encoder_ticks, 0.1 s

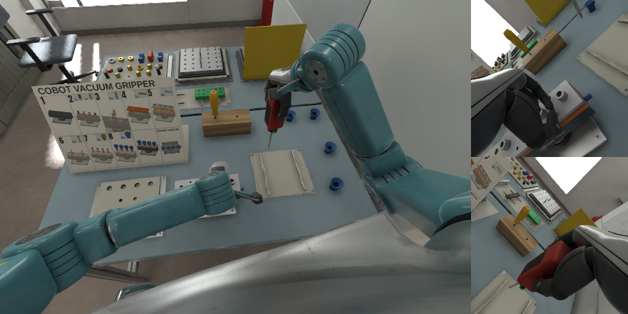R joints 28 28 -16 127 23 -108 32, 439 -238 297, 0 0 -100, 100 -4 0, 35, tips 15 20 124, 25 70 125, 7 71 125. L joints 42 6 -85 97 6 -85 77, 363 -69 104, 0 0 -100, -98 17 0, 0, tips 18 -35 107, 19 -53 108, 7 -44 68. Torso joints 508. Base. Head -17 56. Camera 88 -21 673, 53 -17 -83, -30 -96 0
2368,2367,1867,3499,2313,820,2407,35,15,20,124,25,70,125,7,71,125,2531,2113,1077,3147,2112,1078,2928,0,18,-35,107,19,-53,108,7,-44,68,508,0,0,2048,1852,2685

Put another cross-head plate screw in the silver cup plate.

2370,2366,1868,3499,2313,817,2407,21,21,61,107,21,49,119,6,50,117,2531,2113,1077,3148,2111,1078,2928,0,18,-37,106,20,-51,107,7,-44,67,508,0,0,2048,1853,2684
